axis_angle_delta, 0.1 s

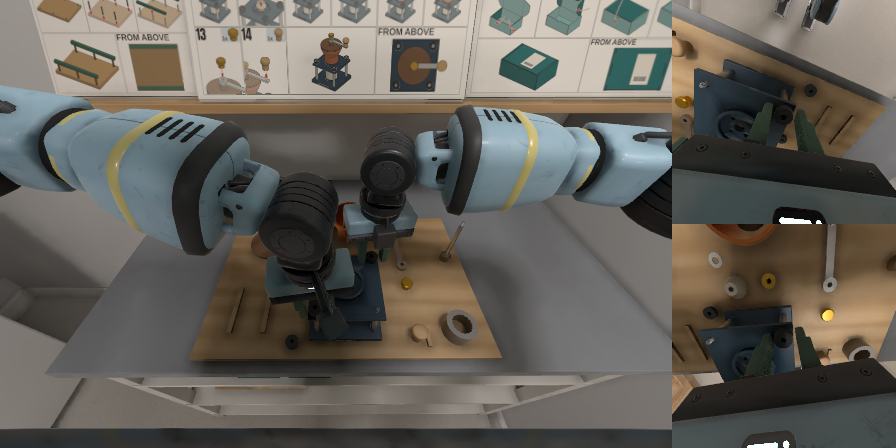R 459 -70 973, 0 0 -100, 15 -99 0, 32. L 354 34 972, 0 -1 -100, -15 99 -1, 32. Base. Head 0 46. Camera 177 0 1351, 70 0 -72, 0 -100 0

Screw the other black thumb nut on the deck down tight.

right position: 0.0 0.0 -0.1; rotation: 0.01 0.00 1.00 28.3
left position: 0.0 0.0 0.1; rotation: 0.00 0.01 1.00 28.0
base: 0.0 0.0 0.0
head: 0.0 -0.1
